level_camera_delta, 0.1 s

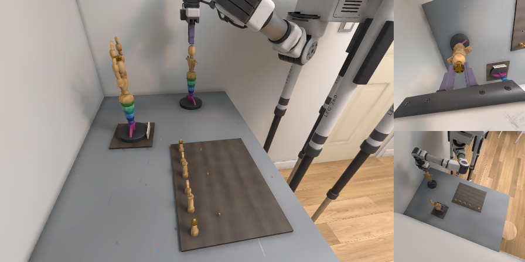R -19 178 888, 0 100 1, 16 1 -99, 23. Base. Camera 495, 2 60 80, 100 -3 0

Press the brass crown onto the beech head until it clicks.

R501512501500500500492 B500500500
